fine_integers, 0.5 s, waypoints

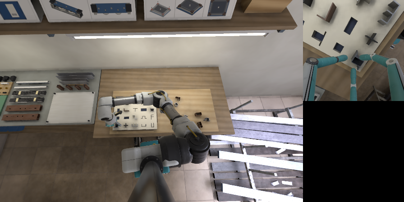R 285 246 917, 0 2 -100, -100 10 0, 36, tips 0 -24 199, 21 13 200, -21 12 200. Base. Camera 33 -9 1975, 36 -5 -93, -14 -99 0
28493,24623,91746,-21011,23198,222,3582,0,-2418,19906,2138,1258,19982,-2080,1184,19964,0,0,0

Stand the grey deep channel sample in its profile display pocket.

28493,24623,93546,-20966,23316,287,3575,0,-2424,19903,2119,1260,19985,-2076,1170,19970,22,-49,1
